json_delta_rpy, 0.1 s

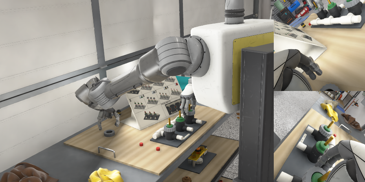R 555 -215 92, 1 0 -100, -25 97 0, 60, tips 12 13 134, 27 89 136, 7 90 136, -11 47 60. L 726 208 64, 0 0 -100, 4 100 0, 77, tips 11 -4 134, 26 -97 136, 6 -97 135, -11 -43 71. Base. Camera -700 833 741, 83 -47 -30, -52 -85 -7

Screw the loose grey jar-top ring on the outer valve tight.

{"right": {"position": {"x": 0.9, "y": 0.1, "z": -0.2}, "rotation": {"roll": -0.2, "pitch": -0.2, "yaw": 10.6}, "grip": 0.60}}
